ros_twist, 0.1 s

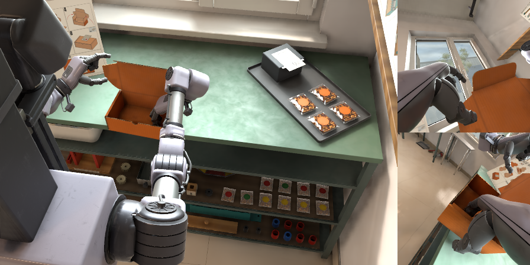R 625 -87 818, 1 -2 -100, 2 100 -2, 56, tips 15 12 124, 24 82 125, 5 82 125, -14 82 122, -36 83 110. L 692 130 995, 66 -66 -36, -37 13 -92, 48, tips 15 -3 124, 24 -90 126, 5 -43 75, -11 -40 66, -27 -37 60. Base. Camera -281 -364 1866, 64 12 -76, 16 -99 -2

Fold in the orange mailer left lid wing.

right_twist: {linear: {x: 0.000, y: 0.000, z: 0.000}, angular: {x: 0.00, y: 0.00, z: 0.00}}
right_gripper: {position: 0.060}
right_thumb: {thumb_x: 0.000, thumb_y: 0.000, thumb_z: 0.000}
right_index: {index_x: 0.000, index_y: 0.000, index_z: 0.000}
right_middle: {middle_x: 0.000, middle_y: 0.000, middle_z: 0.000}
right_ring: {ring_x: 0.000, ring_y: 0.000, ring_z: 0.000}
right_little: {little_x: 0.000, little_y: 0.000, little_z: 0.000}
left_twist: {linear: {x: 0.038, y: 0.040, z: -0.049}, angular: {x: 0.19, y: 0.08, z: -0.08}}
left_gripper: {position: 0.034}
left_thumb: {thumb_x: 0.000, thumb_y: -0.034, thumb_z: 0.000}
left_index: {index_x: -0.003, index_y: 0.034, index_z: 0.000}
left_middle: {middle_x: 0.000, middle_y: 0.000, middle_z: 0.000}
left_ring: {ring_x: 0.000, ring_y: 0.000, ring_z: 0.000}
left_little: {little_x: 0.000, little_y: 0.000, little_z: 0.000}
cmd_vel: {linear: {x: 0.000, y: 0.000}, angular: {z: 0.00}}
